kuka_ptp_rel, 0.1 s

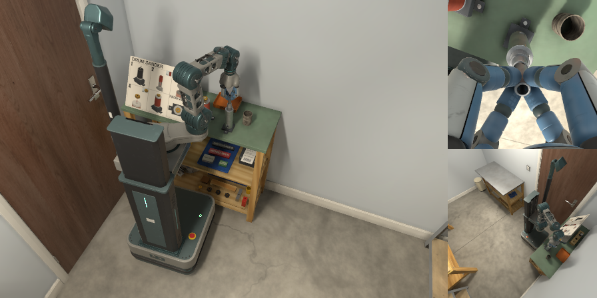R joints 63 -41 -17 123 1 71 92, 371 -249 240, 5 -3 -100, -43 -90 0, 11, tips 0 -15 156, 15 0 157, 0 15 157, -15 0 156. Torso joints 591. Base. Camera -997 -600 1449, 63 17 -76, 29 -96 3

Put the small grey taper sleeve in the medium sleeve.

PTP_REL {A1 0.59, A2 -0.19, A3 0.60, A4 0.93, A5 -1.05, A6 -1.54, A7 -2.51}
GRIP(0.0)
